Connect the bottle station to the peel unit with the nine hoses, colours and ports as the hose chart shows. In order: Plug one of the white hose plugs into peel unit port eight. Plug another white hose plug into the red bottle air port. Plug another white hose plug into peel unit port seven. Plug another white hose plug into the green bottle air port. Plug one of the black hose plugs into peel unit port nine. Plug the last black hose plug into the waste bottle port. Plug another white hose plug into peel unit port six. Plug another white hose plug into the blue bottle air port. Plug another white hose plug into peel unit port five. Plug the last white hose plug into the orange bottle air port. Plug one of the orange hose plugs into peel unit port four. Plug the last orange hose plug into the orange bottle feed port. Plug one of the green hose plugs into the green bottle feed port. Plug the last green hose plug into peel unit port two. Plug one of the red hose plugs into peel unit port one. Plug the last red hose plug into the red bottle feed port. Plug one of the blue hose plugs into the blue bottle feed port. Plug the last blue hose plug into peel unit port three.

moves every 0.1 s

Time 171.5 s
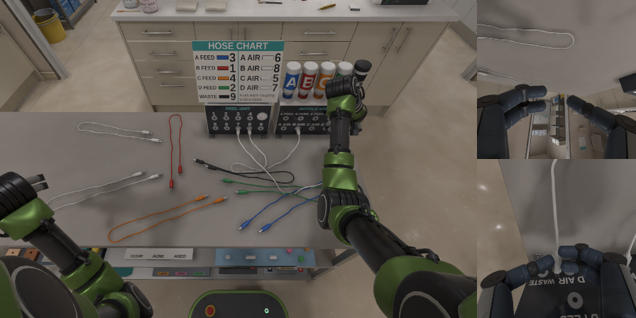C555 R592663390500600508400500500005t500489626i512510629m488512630e563636304 L354641325468572562409495459027t500522629i512479631m488479631e435658252 E500554

R486526513499493501500
R494525514
R499515509
R500507503
hold
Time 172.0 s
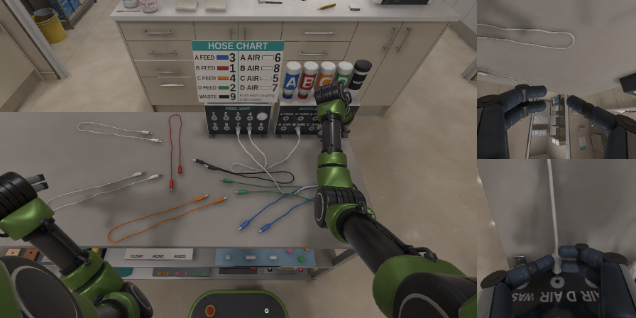C555 R587672395499600507400499492005t500489626i512510629m488512630e562635305 L354641325468572562409495459027t500522629i512479631m488479631e435658252 E500554

hold
hold
R501499504501499500500
R500500508502499499500
R500499509
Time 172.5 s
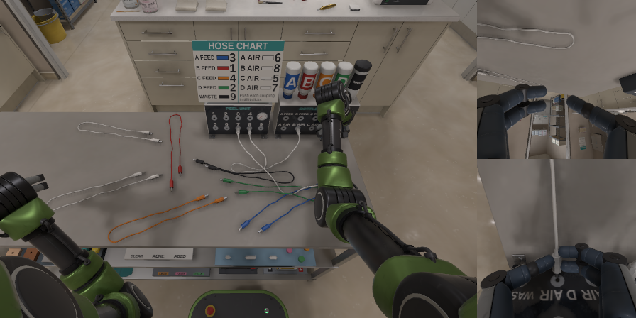C555 R587672396499600508400500491005t500489626i512510629m488512630e562634306 L354641325468572562409495459027t500522629i512479631m488479631e435658252 E500554

R500499508
R501499507
R500499507
R500499509
R500498511
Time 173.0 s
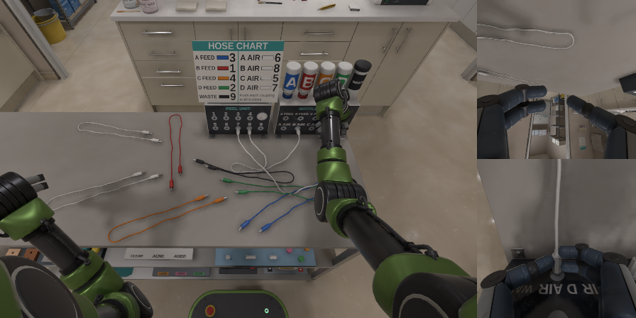C555 R587673400500600508400500491005t500489626i512511629m488512630e562632309 L354641325468572562409495459027t500522629i512479631m488479631e435658253 E500554

R501499512
R501498513
R501498514
R500499511
hold
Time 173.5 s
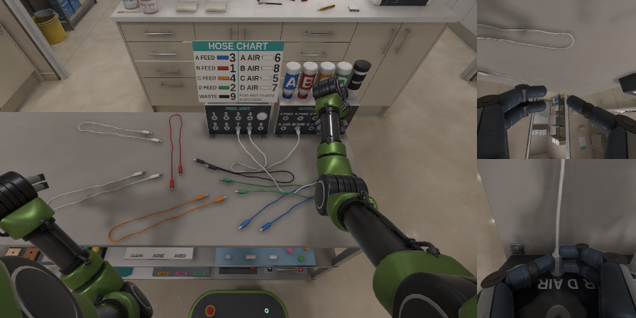C555 R587673403500600508400500491005t500490626i512511630m488512630e562629313 L354641326468572562409495459027t500522629i512479631m488479631e435658254 E500554

R501498509
R501498505
R501498502
R501499498
R500499496
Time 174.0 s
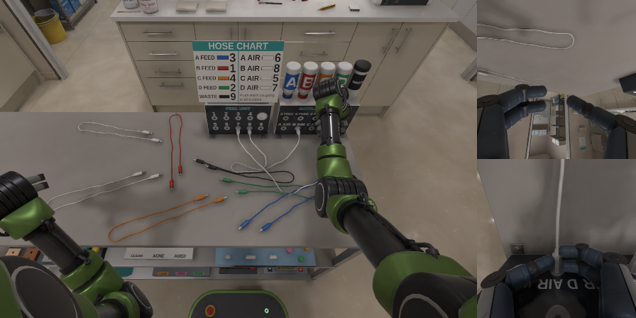C555 R587673402500600509400501491005t500489626i512511630m488512630e562630311 L354641326468572562409495459027t500522629i512479631m488479631e435658253 E500554

hold
R500499497
hold
hold
hold
R500498499t500515490
